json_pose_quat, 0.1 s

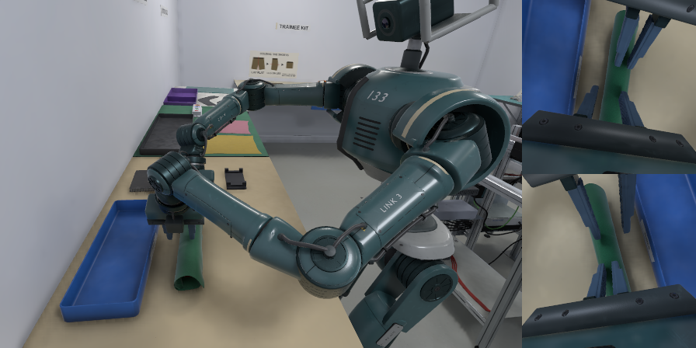R 518 21 63, 0 49 -87, 100 0 0, 12. L 535 90 70, 0 -42 -91, -100 2 0, 38. Base. Camera 452 694 493, -13 -90 -41, -99 12 6
{"right": {"position": [0.518, 0.021, 0.063], "rotation": [0.182, -0.684, -0.683, -0.180], "gripper": 0.012}, "left": {"position": [0.535, 0.090, 0.070], "rotation": [0.153, 0.684, -0.696, 0.153], "gripper": 0.038}, "base": [0.000, 0.000, 0.000]}

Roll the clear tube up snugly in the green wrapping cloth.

{"right": {"position": [0.538, 0.021, 0.063], "rotation": [0.184, -0.683, -0.683, -0.183]}, "left": {"position": [0.538, 0.089, 0.071], "rotation": [0.151, 0.684, -0.696, 0.157], "gripper": 0.072}}
